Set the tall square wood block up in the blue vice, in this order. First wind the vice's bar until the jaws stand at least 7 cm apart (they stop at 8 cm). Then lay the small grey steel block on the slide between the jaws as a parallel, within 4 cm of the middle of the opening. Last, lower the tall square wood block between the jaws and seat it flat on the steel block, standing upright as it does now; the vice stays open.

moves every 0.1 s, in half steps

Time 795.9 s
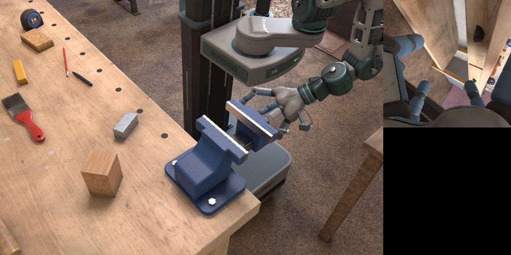C547 R542680427418557497452434558101t500440658i627500635m500560658r440500658e608582446

R486394521i496500504
R513396482i497500502
R536412453i501500498
R555446428i507500494
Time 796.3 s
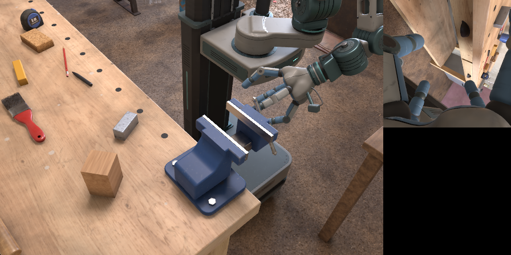C547 R546661423418558499453435560101t500440658i611500647m500560658r440500658e605569458

R564482416i511500492
R566528415i512500492
R557566424i513500490
R536594453i513500489
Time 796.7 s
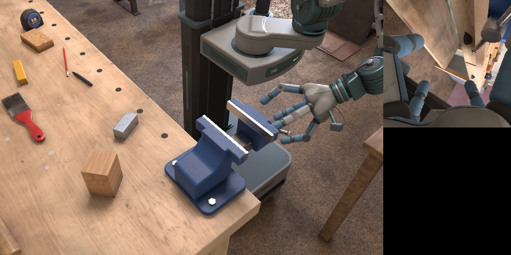C547 R557668408418557498455438564101t500440658i621500640m500560658r440500658e612577449

R516608483i511500490
R487600523i505500495
R465584553
R446552577i500500501
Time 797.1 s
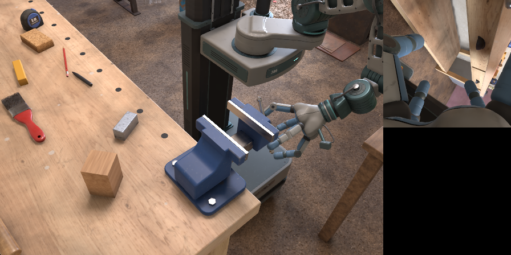C547 R554686413417556496454436562101t500440658i630500632m500560658r440500658e615589440

R439516589i496500504
R440472584i496500504
R448434573i496500504
R466406547i496500504
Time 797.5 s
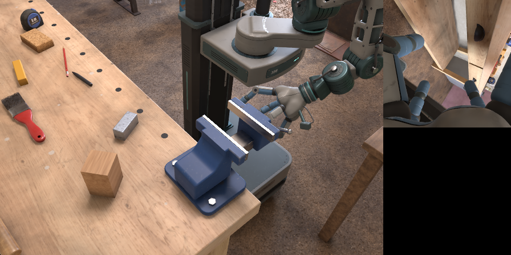C547 R543679428418557497452434558101t500440658i627500635m500560658r440500658e609582446

R487392518i496500504e472422587
R516398480i497500502
R540416452
R556450427i506500494
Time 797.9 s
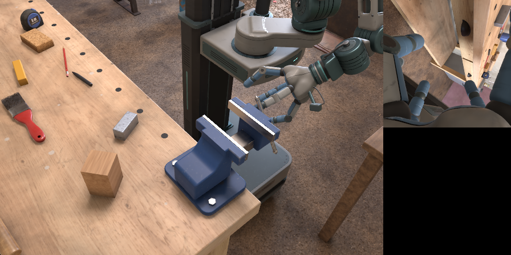C547 R547661423419558499453435560101t500440658i612500647m500560658r440500658e606570459

R566486415i510500492
R566532415i511500492
R556562427
R536552453i510500492
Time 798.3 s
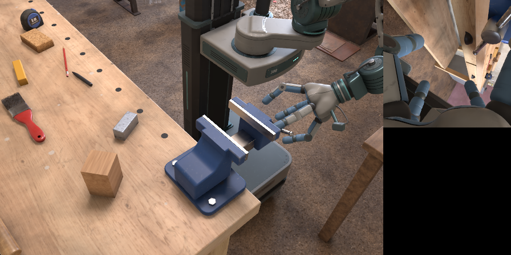C547 R559667409418557498455437563101t500440658i620500641m500560658r440500658e612577449

Ri507500494
R502502499i505500496
Ri504500497
Ri504500497
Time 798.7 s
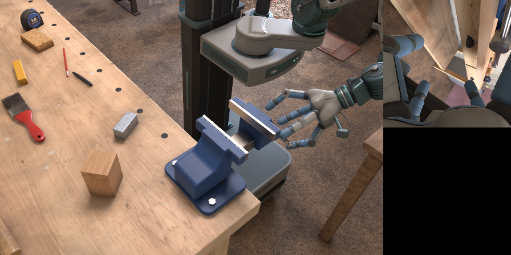C547 R560669408418557497453436561101t500440658i625500637m500560658r440500658e614580447

R511500508t500501500i457500521m500499500r501500500
R529500525
R541490539497502499500
R542478553495504498500t500507499i476500512m500490499r510500499
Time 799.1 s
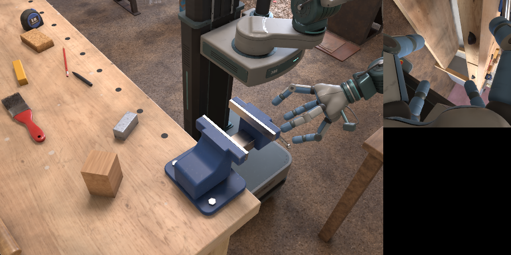C547 R566667413418557497454437562099t500441657i587500657m500559658r441500658e617579452

R515452549490510498500i490500506m500488499r512500499
R478428535483514498500t500498500i496500500m500501500r499500500
R450414522478518496500i494500498
R441410520478518496500i496500497
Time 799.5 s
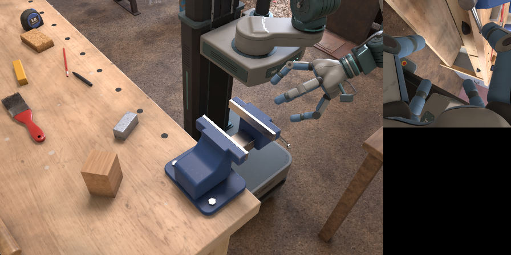C547 R562654420419559497458446573094t500442657i580500659m500555657r444500657e612569464

R438412519478520496500i493500498
R433414515478520496500i490500499
R424420511478522493500i489500500
R418428507478524489500i488500500
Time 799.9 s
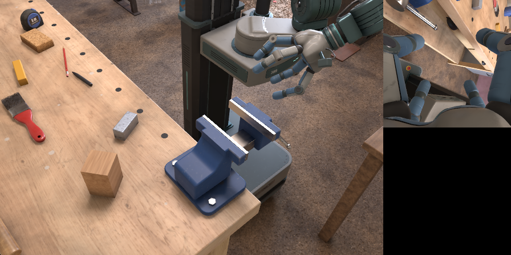C547 R546635424422563499469463587099t500441657i568500658m500558658r442500658e601561476

R412438501479526486500t500503500i496500501m500496500r504500500
R407450495481526485500t500513499i483500500m500481498r519500498
R406464489482526483500t500499500i495500500m500501500r499500500
R404476485482526480500t500496500
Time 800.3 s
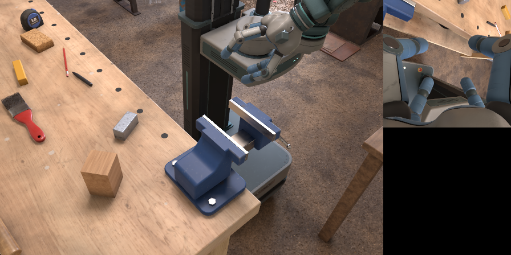C547 R527625423432573504483479596087t500445657i557500658m500551657r449500657e592558478

R404486481484524479500
R402496477487524475500
R404504476489524474500
R403508475489524474500
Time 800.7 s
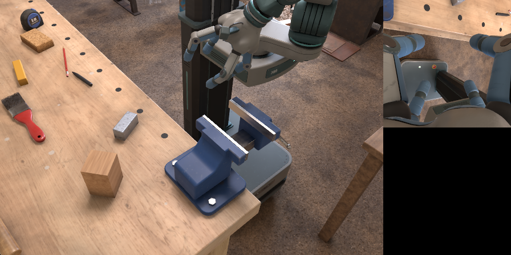C547 R507625418447584509499489599098t500441657i559500658m500559658r441500658e583558466

R405510474487522475500
R405512474488522473500
R405512474488522473500
R404512472488524473500
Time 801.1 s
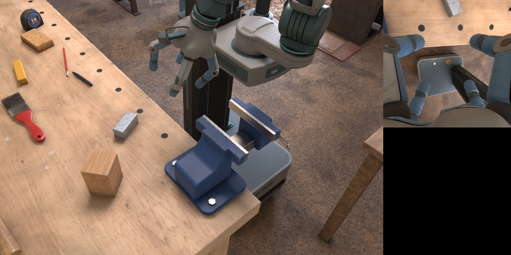C547 R490627413464593509512495599098t500441657i559500658m500559658r441500658e566561451

R404512472489524474500
R404512472489522474500
R405514474488522473500e375542449
R405516474488524473500
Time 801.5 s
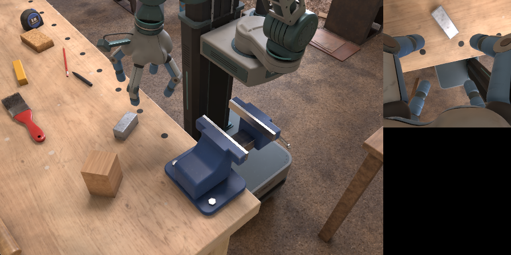C547 R467631407487599505531499595098t500441657i559500658m500559658r441500658e540567439

R412526474489522474500
R425538479490518481500
R453544484493512488500
R484544491
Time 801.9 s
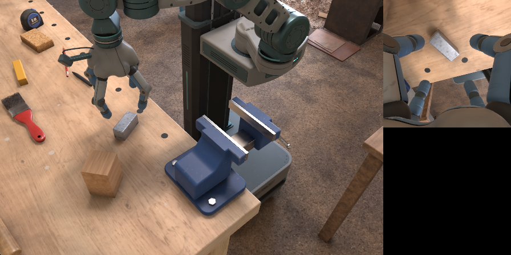C547 R454639404500600501542499591098t500441657i559500658m500559658r441500658e519580433

R499532494497500499500
R502516499
hold
hold
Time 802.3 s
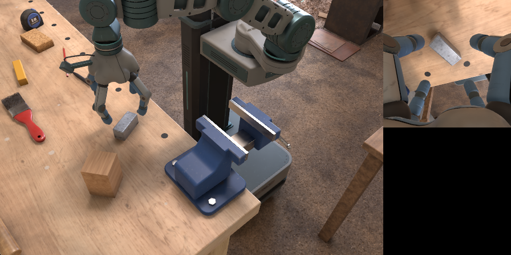C547 R454642403500600500541500591098t500441657i559500658m500559658r441500658e518586432

hold
R501522497
R503548496
R503564496
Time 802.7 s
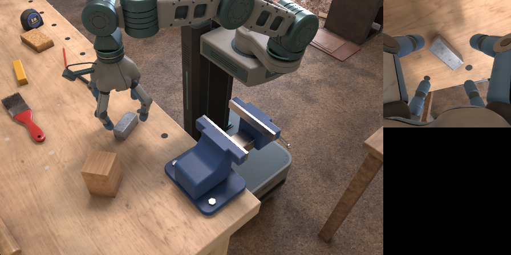C547 R454648403500600500541500591098t500441657i559500658m500559658r441500658e518591431

R502564499
R500554500
R500542500
R500522500
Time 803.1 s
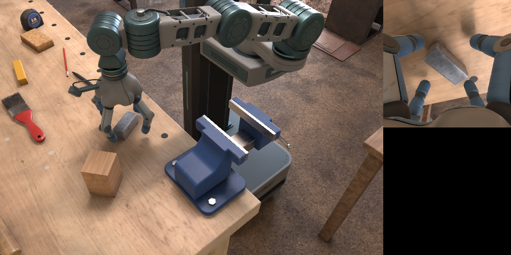C547 R454659403500600500542500591098t500441657i559500658m500559658r441500658e518602430

hold
hold
Rt500506500i494500500m500494500r506500500
Rt500512500i488500500m500488500r512500500
Rt500512500i488500500m500488500r512500500
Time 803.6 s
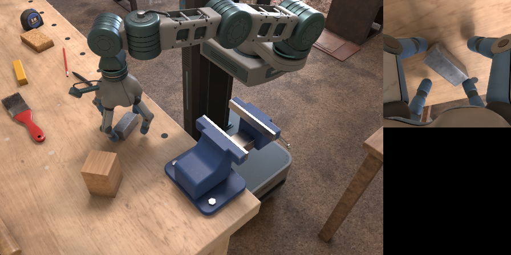C547 R454659403500600500541500591083t500449657i552500658m500552658r448500658e518603430

Rt500512500i488500500m500488500r512500500
Rt500512500i488500500m500488500r512500500
Rt500499500i487500500m500488500r512500500
Rt500501499i495500499m500498499r505500499
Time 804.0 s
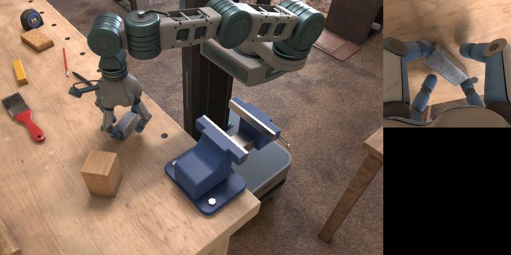C547 R454659403500600500541500591071t500454658i538500658m500545659r462500658e518603430

Rt500511497i488500496m500483495r512500496
Rt500524493i476500489m500470488r524500489
Rt500530489i467500483m500459482r533500483
Ri476500487r524500487
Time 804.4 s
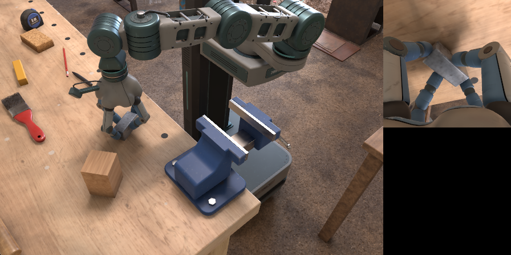C547 R454659403500600500541500591068t500456657i523500652m500543658r477500651e518603430

Ri484500492m500459482r516500492
Rt500527490m500459481
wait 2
R503472501
R504444500
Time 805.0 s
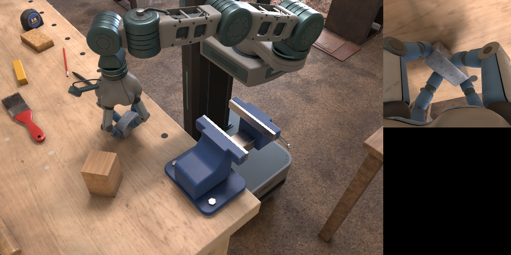C547 R455656403500600500542500591068t500456657i523500652m500543658r477500652e518601430

R515414494496494502500
R531400490497488504500
R554402483494478506500
R569412477493472508500
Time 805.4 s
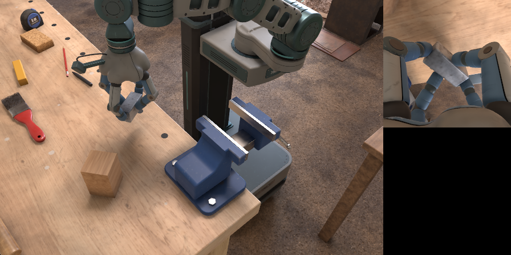C547 R462637400497600496531504595068t500456657i523500652m500543658r477500652e525587432

R581424473491468509500
R587430472491466509500
R587438472490464507500
R587442472492462506500
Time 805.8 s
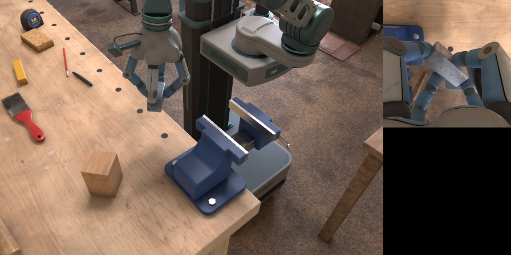C547 R480624393492599488505512599068t500456657i523500652m500543658r477500652e540582435

R586450470496462505500
R586458470500462504500e554476517
R584470471504464503500
R581480473506464499500
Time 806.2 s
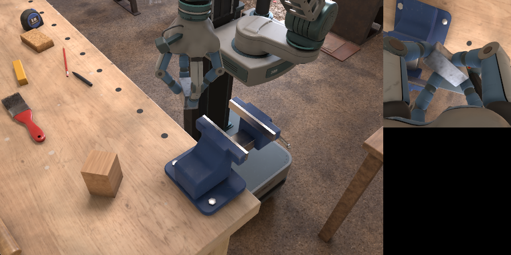C547 R496617388493599487481512597068t500456657i523500652m500543658r477500652e552577439

R576490473508462498500
R572498473510462497500
R570502474512464496500
R568506475512466496500
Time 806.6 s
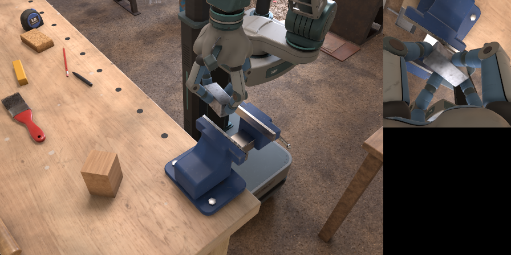C547 R514617381498600494452504588068t500456657i523500652m500543658r477500652e559572439

R562512476512470496500e516498492
R555518480510474497500e513508491
R535526488506482499500
R513530495i485499492r515499492
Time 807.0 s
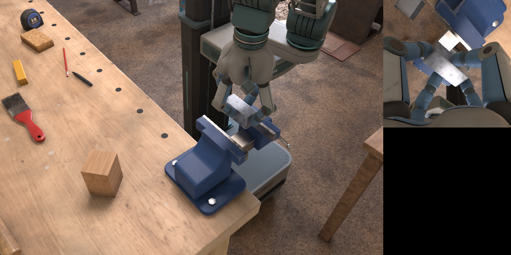C547 R523623378499600500438500579068t500456657i523500652m500543658r477500652e561573437

R503518501
Ri485499492r515499492
Ri485499492r515499492
Ri485499492r515499492
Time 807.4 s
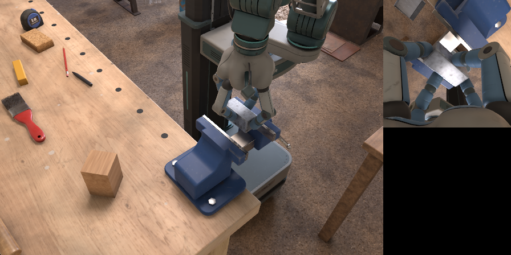C547 R524624378500600500439500579068t500456657i523500652m500543658r477500652e562573438

Ri485499492r515499492
Rt500526492i506500498r494500498
Ri510500502r490500502
Ri514500505r486500505
Ri514500504r486500504
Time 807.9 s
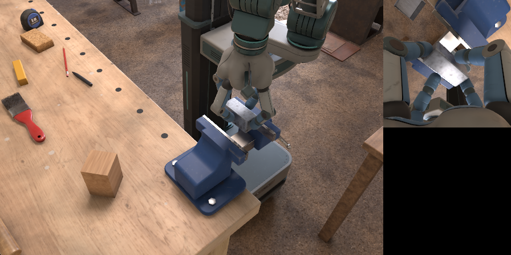C547 R524624378500600500439500579068t500456657i531500653m500543658r469500653e562573438

Ri515500504r485500504
Ri515500503r485500503
Ri515500502r485500502
Ri515500501r485500501
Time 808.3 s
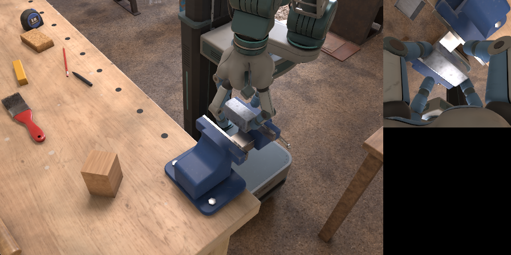C547 R524624378500600500439500579068t500456657i549500658m500543658r452500658e562573438

Ri516500501r485500501
Ri516500500r484500500
Ri516500499r484500499
hold
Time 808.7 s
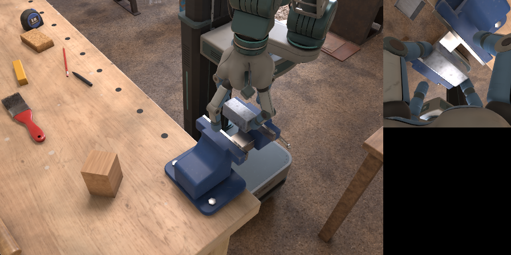C547 R524624378500600500439500579068t500456657i567500658m500543658r433500658e562573438

hold
Ri507500500r493500500
hold
Ri516500496r485500496
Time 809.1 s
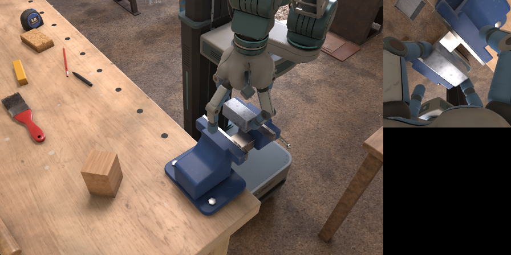C547 R524624378500600500439500579068t500456657i576500658m500543658r424500657e562573438

Ri515500496r485500496
Ri515500495r485500495
Ri515500494r485500494
Ri514500494r486500495
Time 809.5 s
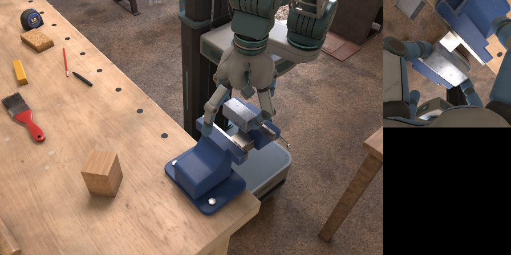C547 R524624378500600500439500579068t500456657i591500653m500543658r409500653e562573438

Ri511500495
Ri508500497r492500497
Ri506500498r493500497
hold
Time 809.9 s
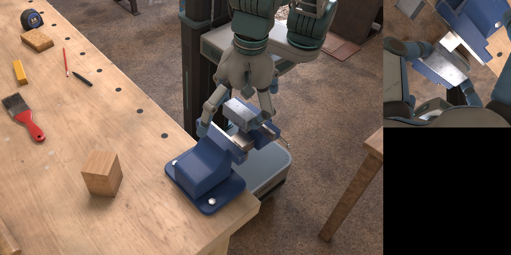C547 R523624378500600500439500579068t500456657i606500647m500543658r395500648e562573438

hold
R500510500
R499528503
R501540502
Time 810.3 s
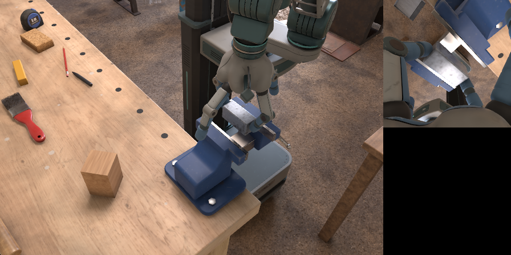C547 R523628378500600500439500579068t500456657i608500647m500543658r393500647e562573438

R501542502
R500544500e502496504
R500544500500500500500
R501536502
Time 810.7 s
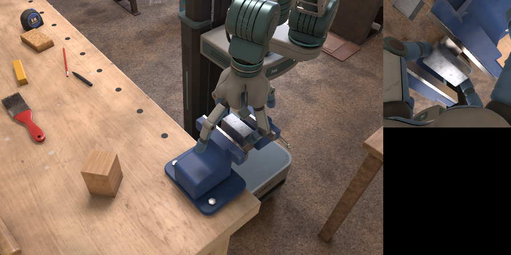C547 R523638378500600500439500579068t500456657i608500647m500543658r393500647e563574439

R501526502
R501514502i505500498r495500498
R501512502i505500498
R501508502i505500498r495500498
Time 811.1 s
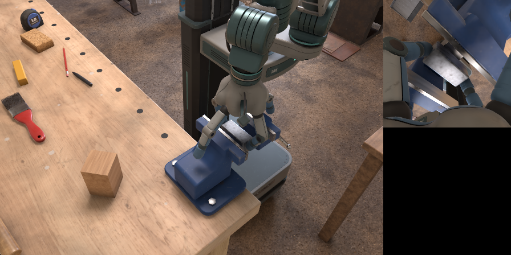C547 R523642378499600499439500579068t500456657i614500644m500543658r389500645e563574439

Ri504500498r495500498
R500498500i504500497r495500497
Ri504500497r495500497
R500496500501500497500i504500497r495500497
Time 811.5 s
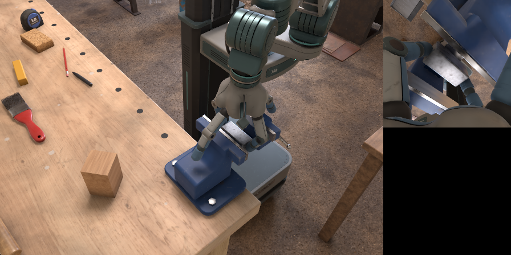C547 R523643378499600500439500579068t500456657i618500641m500543658r384500643e563575439

hold
Ri504500497r496500497
Ri504500497r495500496
Ri504500497
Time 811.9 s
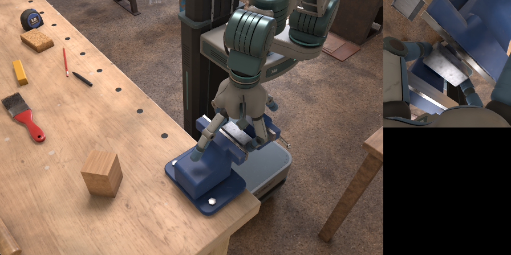C547 R524643378500600500439500579068t500456657i622500639m500543658r379500639e562575439

Ri504500497r496500497
R498494501r496500497
hold
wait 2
Rt500481500m500514501
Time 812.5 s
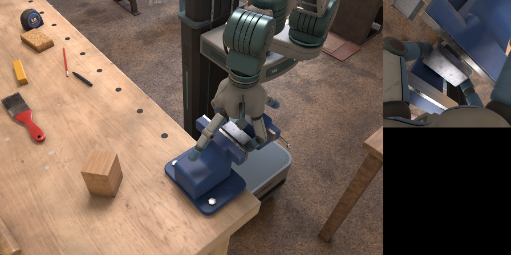C547 R523643378501600500439500579068t500456657i626500636m500543658r373500635e562575439

Rt500476500m500515501
Rt500474500
R501502502t500486499m500514500
Rt500501500m500509499
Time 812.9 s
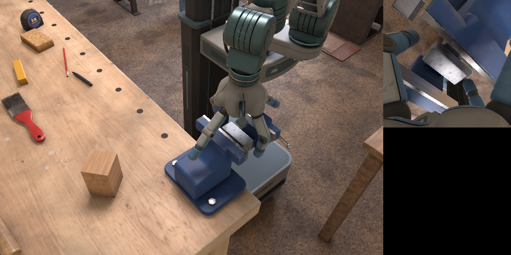C547 R523643378500600500439500579108t500430657i626500636m500558659r373500635e562575439

R501502502501500502500t500507500m500505499
Rm500501499
hold
hold
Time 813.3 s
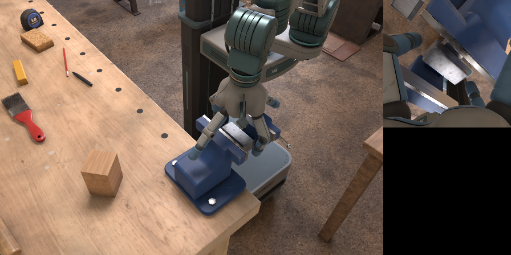C547 R523643378500600500439500579106t500437657i626500636m500562658r373500635e563575439

Rt500501500
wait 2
R500480500
R500458500
R500440500
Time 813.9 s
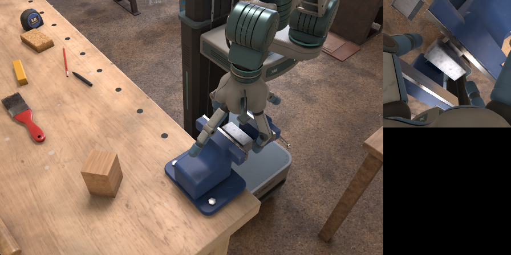C547 R523640378500600500439500579105t500438657i626500636m500562657r373500635e563574439

R500434500
R500432500
R500438500e491508491
R500452500
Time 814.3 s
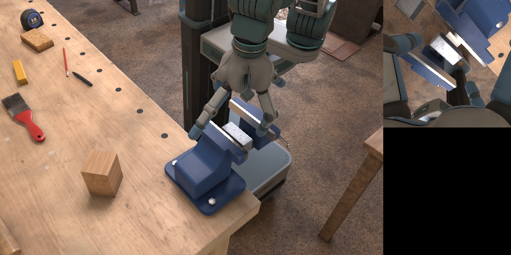C547 R524625378500600500439500579105t500438657i626500636m500562657r373500635e562572438

R498468501
R500482500
hold
hold
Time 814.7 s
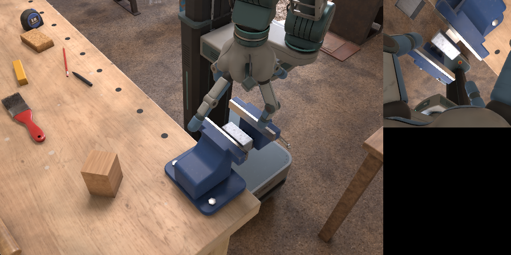C547 R523620378500600500439500579105t500438657i626500636m500562657r373500635e561573437

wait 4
R499502498
hold
hold
hold
Rr503500502
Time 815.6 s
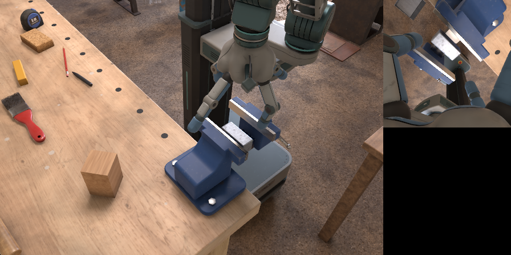C547 R523621378500600500439500579105t500438657i626500636m500562657r374500636e561573437

Rr513500511
Rr513500511
Rr513500510
Rr514500509
